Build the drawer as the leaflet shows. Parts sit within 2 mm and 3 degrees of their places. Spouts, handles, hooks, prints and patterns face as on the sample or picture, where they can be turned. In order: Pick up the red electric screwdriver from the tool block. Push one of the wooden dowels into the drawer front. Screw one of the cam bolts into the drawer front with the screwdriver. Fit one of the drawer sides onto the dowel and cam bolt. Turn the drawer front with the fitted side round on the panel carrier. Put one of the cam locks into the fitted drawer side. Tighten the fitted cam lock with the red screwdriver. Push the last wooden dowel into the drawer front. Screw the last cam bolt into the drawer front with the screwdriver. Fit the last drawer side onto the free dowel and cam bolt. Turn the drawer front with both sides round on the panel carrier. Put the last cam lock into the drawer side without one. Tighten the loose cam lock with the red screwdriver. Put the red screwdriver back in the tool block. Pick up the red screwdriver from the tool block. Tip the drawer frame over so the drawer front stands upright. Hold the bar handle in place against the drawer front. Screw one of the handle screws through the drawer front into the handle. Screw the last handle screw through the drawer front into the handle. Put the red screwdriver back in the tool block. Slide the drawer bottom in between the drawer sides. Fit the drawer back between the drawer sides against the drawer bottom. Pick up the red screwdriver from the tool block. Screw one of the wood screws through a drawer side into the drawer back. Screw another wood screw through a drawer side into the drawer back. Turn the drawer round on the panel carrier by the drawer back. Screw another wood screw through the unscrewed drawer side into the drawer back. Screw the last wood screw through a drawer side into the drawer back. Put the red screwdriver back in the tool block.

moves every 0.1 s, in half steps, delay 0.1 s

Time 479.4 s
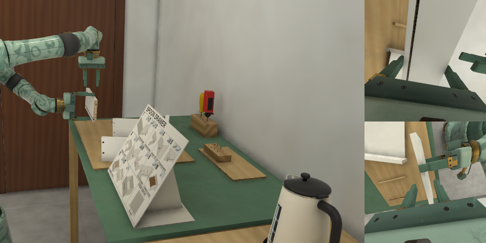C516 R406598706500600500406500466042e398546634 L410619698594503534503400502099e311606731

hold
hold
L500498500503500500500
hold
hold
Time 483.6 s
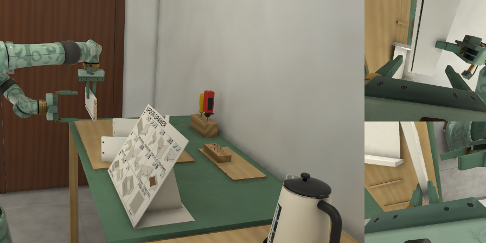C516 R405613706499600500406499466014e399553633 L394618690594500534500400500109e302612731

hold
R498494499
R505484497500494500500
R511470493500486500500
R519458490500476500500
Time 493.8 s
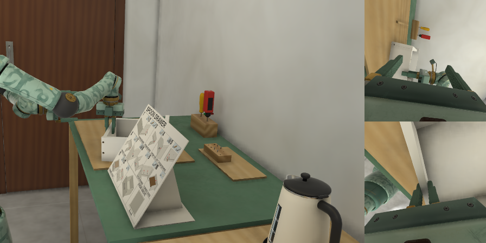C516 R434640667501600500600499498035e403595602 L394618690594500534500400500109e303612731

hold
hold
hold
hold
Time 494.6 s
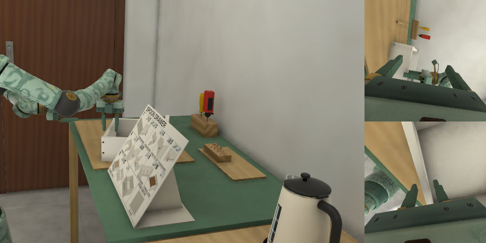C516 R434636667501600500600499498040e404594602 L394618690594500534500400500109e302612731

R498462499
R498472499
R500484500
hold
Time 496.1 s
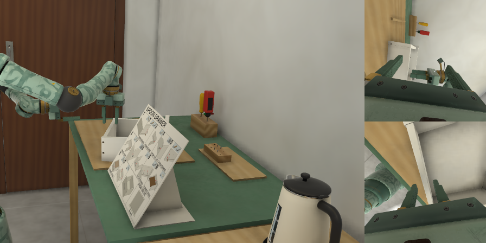C516 R434628667501600500600499498040e406589601 L398616690597496525498400491109e303608735

L525484498527526499500e502466533
L525482498533528498500e502460535
L523482498537530500500e499456538
L520484501543534499500e498452540
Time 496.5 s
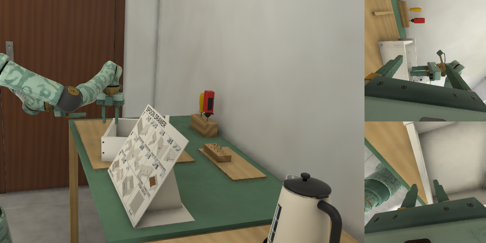C516 R434629667501600500600499498040e406589601 L403613690599491508494404473109e304603740

L516488503547536500500e494446542
L510494506551536504500e492442540
L505498512557538506500e489438541
L499506523562538507500e485436540
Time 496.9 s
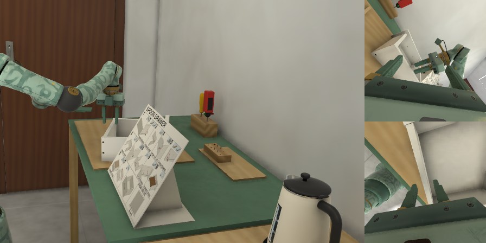C516 R434629667501600500600499498040e406589601 L406610690597496477483421441109e302589750

L492512535565538510500e481434536
L482520547565536513500e477432533
L472524562567534517500e474432531
L464526577567532520500e468434528
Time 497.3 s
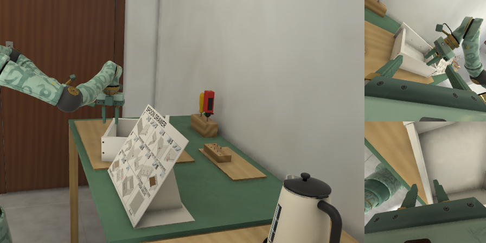C516 R434629667501600500600499498040e406589601 L404614699587520455468455417109e297574758

L457524592566532521500e467436524
L447522610565528525500e462440520
L437516619561524530500e460440516
L428508627557518535500e461442512
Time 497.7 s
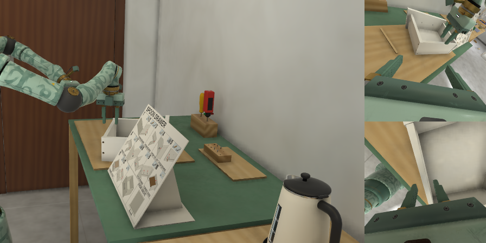C516 R434629667501600500600499498040e406589601 L394619720571555456453491412109e289562762

L420498631553516536500e458446509
L414490628546512536500e458454507
L406482625539508538500e458456504
L403474617533504538500e462464502
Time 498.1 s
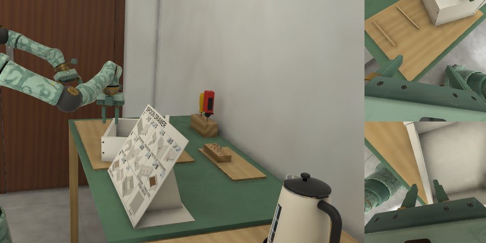C516 R434629667501600500600499498040e406589601 L377618748550584476444510418109e279551764

L402468605529500537500e463470500
L402464590523498535500e464474499
L405462577517496533500e463478498
L411462563513494529500e469482497
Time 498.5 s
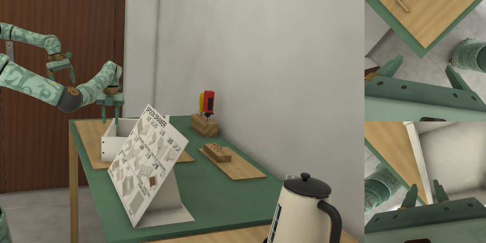C516 R434628667501600500600499498040e406589601 L356611769526596494441511420109e270546764

L416466550508492528500e470486496
L425468539504492524500
L439472530502494520500
L448476522500494516500
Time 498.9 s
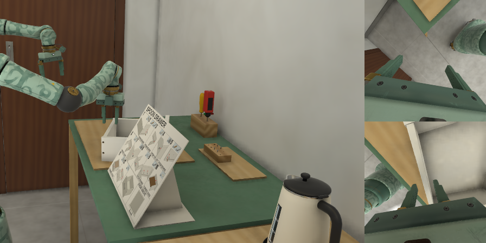C516 R434629667501600500600499498040e406589601 L340605779511599499443506418109e265544763

L457480514501494511500
L468486510501494508500
L481490505499496507500
hold
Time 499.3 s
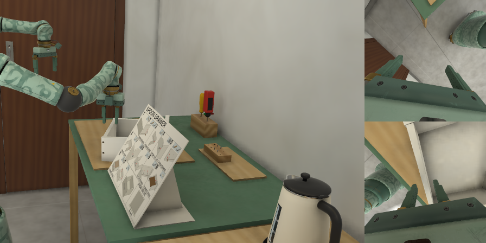C516 R434628667501600500600499498040e406589601 L331601783502600500446501416109e261542762

L498498499
hold
hold
R492488485
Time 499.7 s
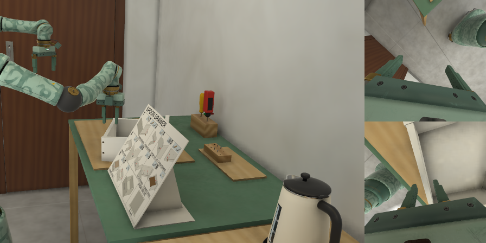C516 R434629667501600500600499498040e406589601 L330600783500600500447500415109e261542762

R483474467504502498500
R476462451505502497500
R470456439507504498500
R464448431507504498500
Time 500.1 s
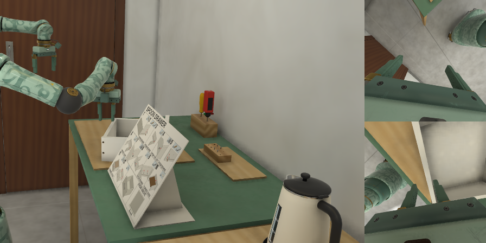C516 R430623659503600503600497497040e408588593 L330600783500600500447500415109e261542762

R462446427507504498500
R465448432507502498500
R471456442506502499500
R477466455503502500500
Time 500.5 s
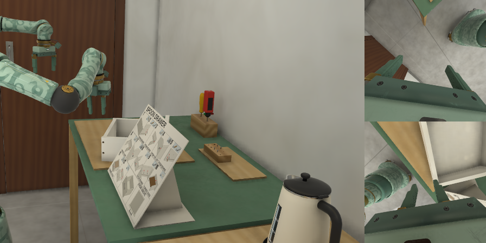C516 R422611644506599509600495494040e411581571 L330600783500600500447500415109e261542762

R483476467503502500500
R490488484
hold
hold
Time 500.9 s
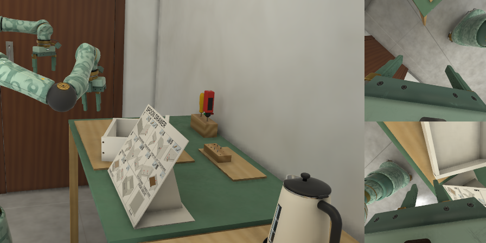C516 R420608639506599510600494493040e410579566 L330600783500600500447500415109e261542762

R500498500
hold
B501500499
B503501496
B505501493
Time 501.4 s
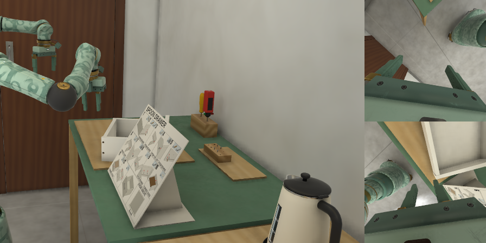C516 R420608639506599510600495493040e410579566 L330600783500600500447500415109e261542762

B507501491
B508502488
B510502486
B512503483
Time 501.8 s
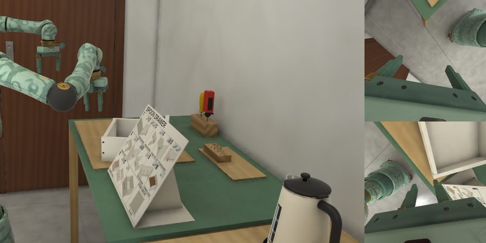C516 R422608638506599510599495491040e411579565 L336600784500600500445500417109e267542765

B514503481
B516503478
B518503476
B519504473
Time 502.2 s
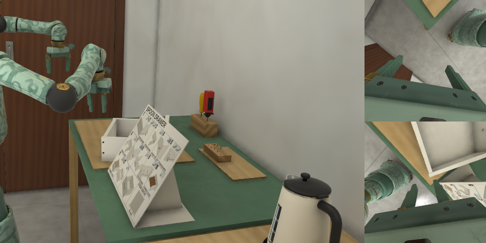C516 R427608635507599510599495485040e411579562 L349600786500600500440500420109e279542770

B521504471
B522504470
B523505468
B524505466
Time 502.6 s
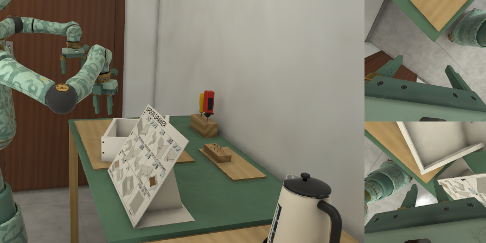C516 R435608629508599509597495476040e412579558 L372600786500600500432500426109e303542779

B525505465
B526505464
B528505462
B529505461
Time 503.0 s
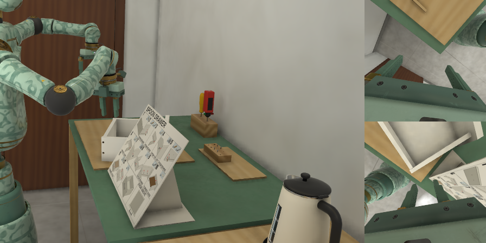C516 R442608621509599508594495465040e412579553 L397600784500600500425500434109e328542784

B528505461
B528505460
B530505459
B530506460
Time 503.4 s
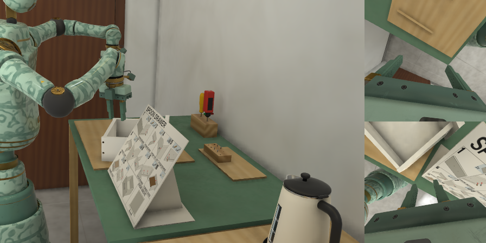C516 R449608612509599507589495456040e412579548 L421600780500600500418500442109e349542787

B530506459
B529505459
B529505460
B529505460
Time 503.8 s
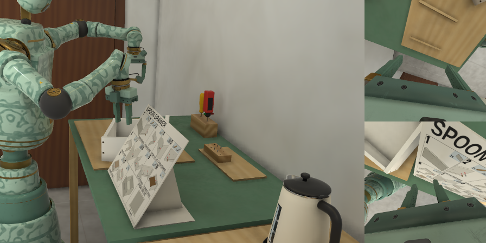C516 R456608602510599506583495445040e411579543 L449600772500600500412500453109e378542787

B529505460
B528505461
B527506463
B526505464
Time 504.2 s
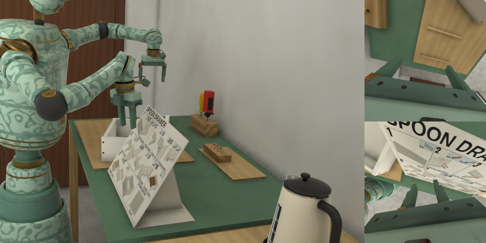C516 R461608591511599505576495435040e410579538 L474600760500600500407500463109e406542784

B525505465
B525505466
B523505468
B522504469
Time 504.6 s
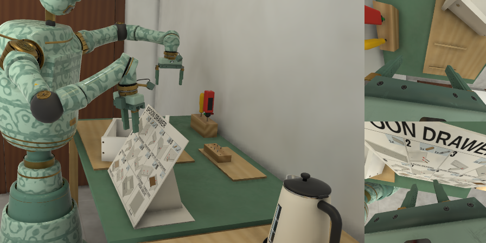C516 R465608581511599504569495428040e408579534 L495600748500600500404500473109e430542779

B520504472
B519503474
B517503476
B516503478
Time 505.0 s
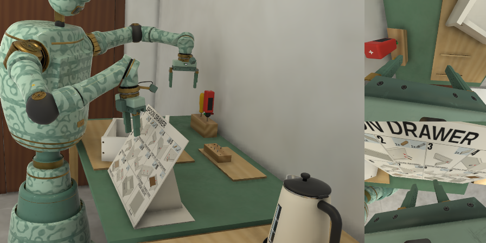C516 R467608572512599503563495422040e406579530 L512600736500600500402500482109e449542773

B514503481
B512503483
B511502485
B509502488
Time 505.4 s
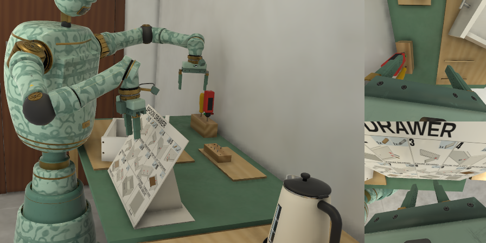C516 R468608566512599502558495418040e405579528 L522600727500600500401500488109e463542767

B506501491
B504501494
B503501497
hold
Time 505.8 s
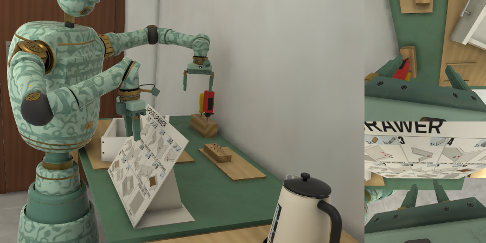C516 R468608563512599502555495417040e404579527 L527600723500600500400500491109e469542764

hold
hold
L498498500
hold
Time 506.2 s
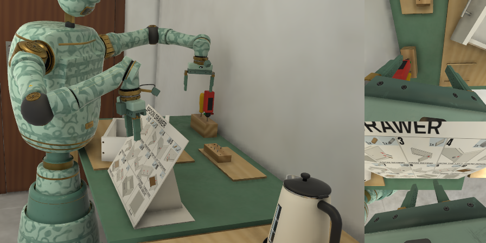C516 R468608563512599502555495417040e404579527 L528600723500600500400500491109e469542764

hold
E505500
E525501
E556502
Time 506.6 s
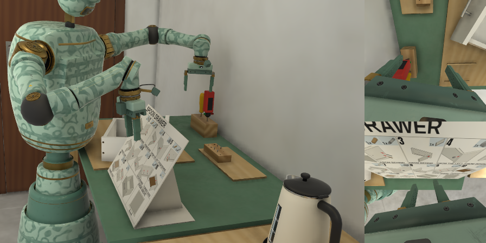C516 R468608563512599502555495417040e404579527 L528600723500600500400500491109e469542764

E590503
E616504
E627505
E621505
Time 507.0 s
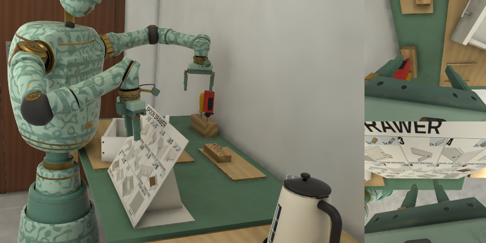C516 R468608563512599502555495417040e404579527 L528600723500600500400500491109e469542764

E599504
E565503
hold
hold
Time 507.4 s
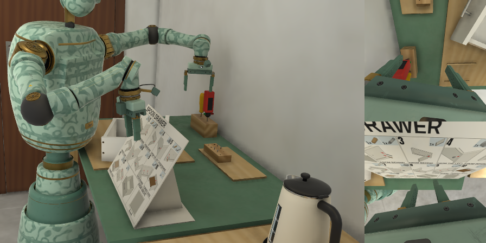C516 R468608563512599502555495417040e404579527 L528600723500600500400500491109e469542764

hold
hold
hold
hold
L512498518500494500488
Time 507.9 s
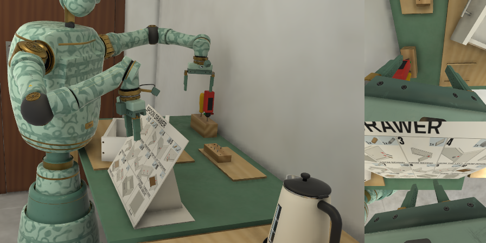C516 R468608563512599502555495417040e404579527 L528600723500600500400500491109e469542764

L527498538500488500467
L541498557500484500500
L550498568501480498491
L551498571501480498500
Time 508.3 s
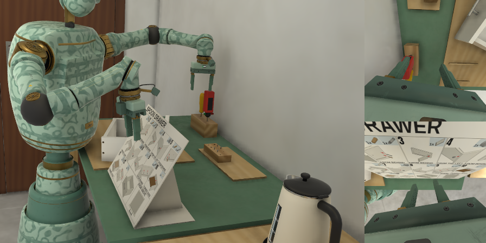C516 R468608563512599502555495417040e404579527 L533600730499600499401499483076e470542764

L545498565501482498500
L538498550501486498500
L529498536501488498500
L514498519
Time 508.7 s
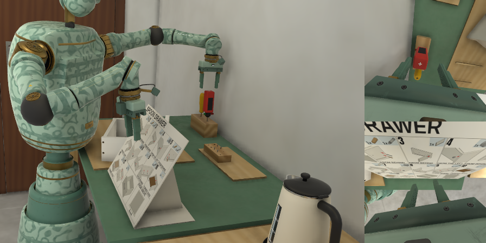C516 R468608563512599501555495417040e404579527 L543600743500600499404500471067e473542760

L503498507
hold
hold
hold
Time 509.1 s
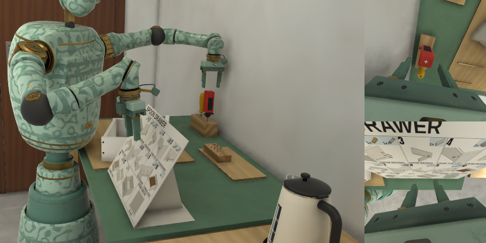C516 R468608563512599502555495417040e404579527 L545600746500600500405500468067e474542759

hold
L500520500
L497542501
L497560501501500498500
L499568502501502498500
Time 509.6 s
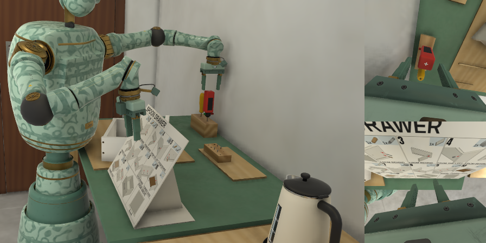C516 R468608563512599502555495417040e404579527 L545604745500600500405500468067e474544760

L497570501
L497566501
L497554501501500498500
L497538501
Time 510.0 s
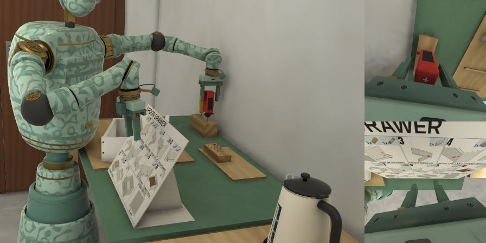C516 R468608563512599502555495417040e404579527 L545621746501600501405501469067e475551760

L497518501
hold
L500500500
hold
hold
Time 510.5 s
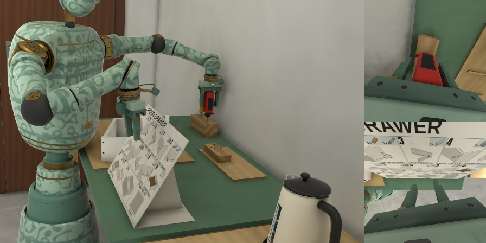C516 R468608563512599502555495417040e404579527 L544624746501600501405502469067e475552760

hold
L500502500
L500504500498502499500
hold
L498500499498500499500
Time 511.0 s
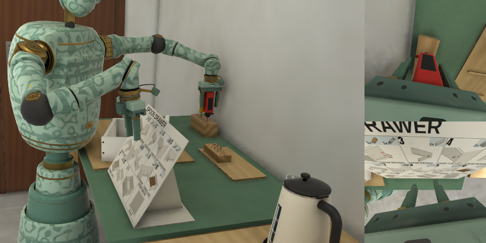C516 R468608563512599502555495417040e404579527 L545625746502600501405502469067e475553760

hold
L498500499500500500460
L500498500500500500460
L499498502500500500460
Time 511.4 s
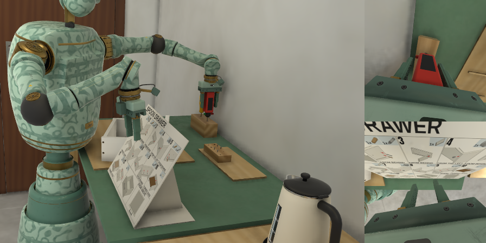C516 R468608563512599502555495417040e404579527 L544625745502600500405502469041e475553760

L500498500500500500490
L500498500500500500490
L500498500500500500490
hold
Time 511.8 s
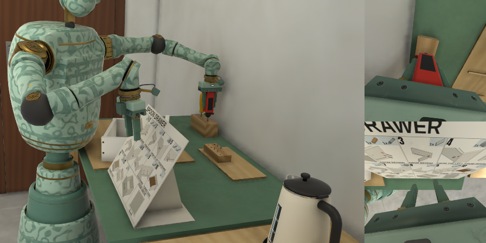C516 R468608563512599502555495417040e404579527 L545625746502600500405501469042e475553760

hold
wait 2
L498476499
L498452499
L498430499
